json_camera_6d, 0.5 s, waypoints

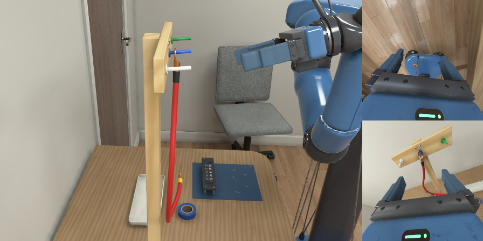R 113 -108 617, -96 25 12, 5 -25 97, 94. L 476 491 883, -3 88 47, -85 -27 44, 94. Base. Camera 841, 3 -88 -48
{"right": {"position": [0.113, -0.108, 0.617], "rotation": [-0.268, -0.936, -0.230, 0.053, -0.252, 0.966], "gripper": 0.094}, "left": {"position": [0.476, 0.491, 0.883], "rotation": [-0.518, 0.389, -0.762, -0.855, -0.268, 0.444], "gripper": 0.094}, "base": [0.000, 0.000, 0.000]}

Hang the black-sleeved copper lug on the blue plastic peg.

{"done": true}
